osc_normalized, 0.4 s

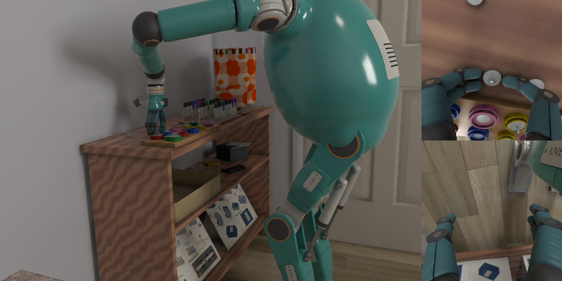R 107 -233 265, 0 1 -100, -3 100 1, 126, tips 0 -75 146, 12 74 147, -12 74 147. L 503 215 721, 0 0 -100, 33 -94 0, 32, tips 0 25 130, 12 -24 131, -12 -24 131. Base. Camera -443 1325 995, 53 -82 -20, -84 -54 -3

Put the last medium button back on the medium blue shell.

[0.000, 0.000, 0.000, 0.000, 0.000, 0.000, -1.00, 0.000, 0.000, 0.000, 0.000, 0.000, 0.000, 0.000, 0.000, 0.000, 0.000, -0.001, 0.005, 0.000, 0.000, 0.000, 0.65, 0.000, -0.031, -0.001, 0.000, 0.033, -0.001, 0.000, 0.033, -0.001, 0.000, 0.000, 0.000]
